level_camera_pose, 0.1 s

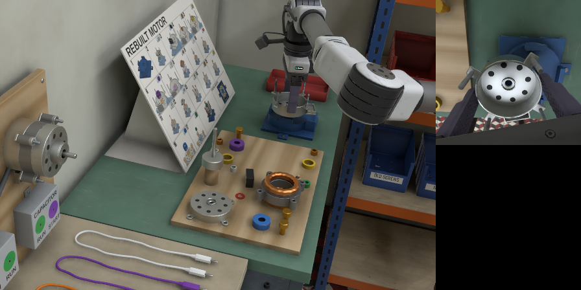R 225 644 1276, 0 100 0, 0 0 100, 81. Camera 737, 4 53 85, 100 -8 0
R556661569500600500500500600081

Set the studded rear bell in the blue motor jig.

R558661576500600500521500598073
